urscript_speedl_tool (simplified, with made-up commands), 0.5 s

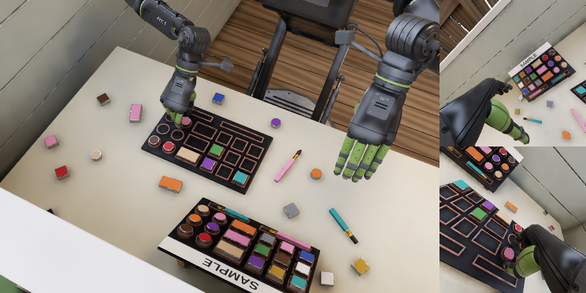R -98 933 661, 0 100 -1, -44 -1 -90, 19, tips 16 23 124, 15 71 125, 6 44 68, -10 41 60, -22 41 54. L 248 672 411, 0 100 0, 45 0 89, 96, tips 15 12 123, 21 -106 124, 4 -106 125, -13 -107 122, -28 -104 102. Base. Camera 965, 0 85 52, 100 0 0

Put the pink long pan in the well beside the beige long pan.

right: speedl(in_tool([-0.039, 0.008, -0.064, 0.00, 0.00, -0.12]), a=5)
right: rq_move(137)
right: set_thumb([0.001, -0.031, 0.000])
right: set_index([0.000, 0.033, 0.000])
right: set_middle([0.000, -0.001, 0.011])
right: set_ring([0.000, 0.001, 0.002])
right: set_little([-0.001, 0.000, 0.002])
left: speedl(in_tool([-0.001, 0.000, 0.000, 0.00, 0.00, 0.00]), a=5)
left: rq_move(0)
left: set_thumb([0.000, 0.000, 0.000])
left: set_index([0.000, 0.000, 0.000])
left: set_middle([0.000, 0.000, 0.000])
left: set_ring([0.000, 0.000, 0.000])
left: set_little([0.000, 0.000, 0.000])
set_base([0.000, 0.000, 0.000])
